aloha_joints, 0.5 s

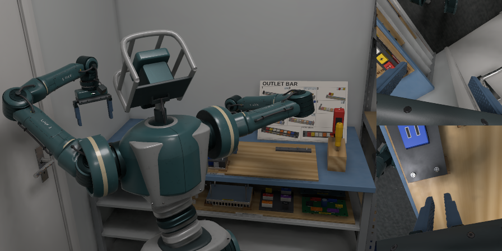R joints 59 110 -66 130 -86 79 -25, 259 -436 88, 0 0 -100, 73 -69 0, 19. L joints 128 30 -97 96 -56 98 -114, 403 103 315, 0 0 -100, 0 100 0, 110. Torso joints 384. Base. Camera -1005 458 836, 82 -44 -38, -49 -87 -6
[2.234, 0.526, -1.700, 1.680, -0.979, 1.717, -1.981, 1.00, 1.030, 1.919, -1.160, 2.269, -1.501, 1.379, -0.435, 0.17, 0.384, 0.000, 0.000, 0.000]

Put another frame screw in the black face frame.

[2.234, 0.526, -1.700, 1.680, -0.979, 1.717, -1.981, 1.00, 1.066, 2.019, -1.289, 1.854, -1.416, 1.340, -0.968, 0.17, 0.384, 0.000, 0.000, 0.000]
